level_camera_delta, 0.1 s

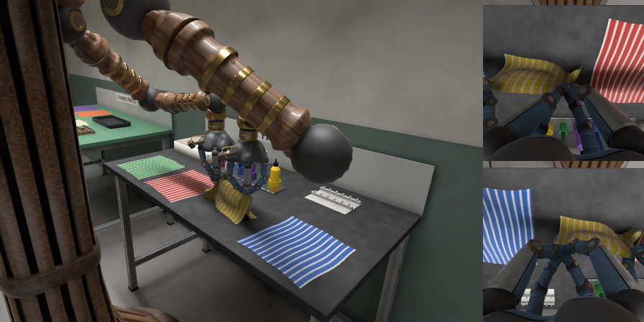R 27 420 906, 0 100 0, 2 0 100, 0, tips 0 -10 175, 12 -1 171, -1 3 171, -14 0 173. L -83 420 1024, 0 100 0, -100 0 2, 13, tips 0 11 182, 4 -2 181, 0 -21 181, -16 -1 181. Base. Camera 529, 1 33 94, 100 -2 0

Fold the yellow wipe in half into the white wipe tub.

R500500500500500500500t500520485i476501482m501474479r528500480 L501495499500500500488t500486492i486502492m500518491r515500492 B500500500
